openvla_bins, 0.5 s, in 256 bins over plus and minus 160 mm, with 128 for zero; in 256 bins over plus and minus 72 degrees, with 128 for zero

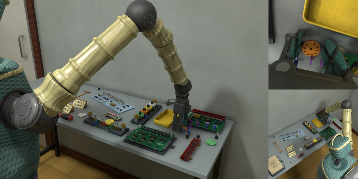R 246 195 1360, 1 93 38, 58 -31 75, 56. Base. Camera 715, 0 -93 -38

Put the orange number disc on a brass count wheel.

128 129 128 128 128 127 89 128 128 128
